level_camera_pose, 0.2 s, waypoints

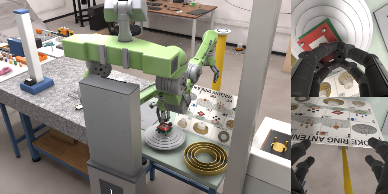R 353 795 1579, 0 100 0, -88 0 47, 100, tips 18 -58 146, 18 58 147, -18 58 147, -18 -58 147. L 86 1013 1450, 0 100 0, -38 0 93, 0, tips 19 2 145, 18 -7 147, -18 -3 146, -18 6 146. Base. Camera 1139, -1 50 86, 100 2 0
R588699645500600500412500547100t500500500i500500500m500500500r500500500 L521753612500600500462500593000t500500500i500500500m500500500r500500500 B500500500

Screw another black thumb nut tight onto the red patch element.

Rt500500501 L521753612500600500513500599000t499479487i500535477m500530479r500467478
